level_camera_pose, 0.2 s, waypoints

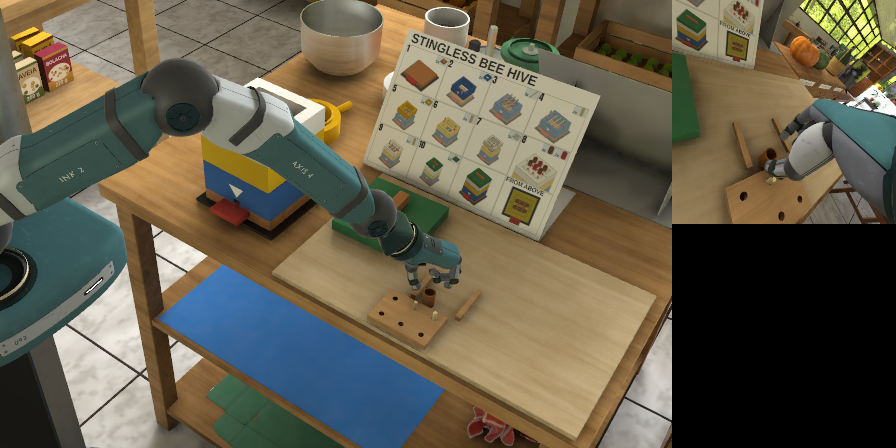R 205 987 979, 4 99 14, 100 -5 5, 24, tips 15 19 124, 15 74 126, 6 43 74. Base. Camera 1053, 2 66 75, 100 -4 0
R551747495504599514600495505024t500500500i500500500m500500500 B500500500

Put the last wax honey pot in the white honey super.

R551747495504599514600495506024i499500500m500500499
